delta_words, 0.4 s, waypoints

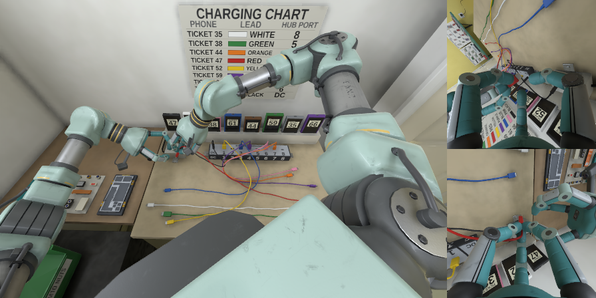R -146 451 375, -52 86 2, -70 -44 57, 0, tips 0 -7 147, 7 5 148, -8 4 147. L -190 480 372, 79 62 -2, -62 79 1, 29, tips 0 22 132, 19 -11 133, -20 -11 133. Base. Head -33 50. Camera 596, 0 77 64, 100 0 0

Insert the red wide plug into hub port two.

R right 45 up 17 away 23 tipnear 4 cw 23 tipright 7 open 4t500514492i481489487m518490488 L left 23 down 2 near 11 tipleft 4 close 1t500499500i501500500m501501500 B500500501 E500500
